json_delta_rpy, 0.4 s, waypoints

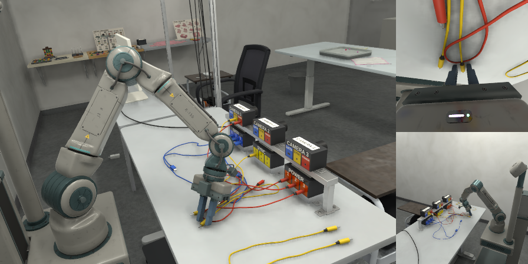R 401 -117 16, -40 -21 -89, 47 -88 0, 22. Base. Camera 166 -804 609, 30 87 -40, 93 -37 -9

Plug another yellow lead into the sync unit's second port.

{"arm": {"position": {"x": 0.0, "y": 0.1, "z": 0.0}, "rotation": {"roll": 0.0, "pitch": -0.1, "yaw": 0.0}, "grip": 0.00}, "base": {"forward": -0.1, "left": 0.0, "turn_left": 0.0}}
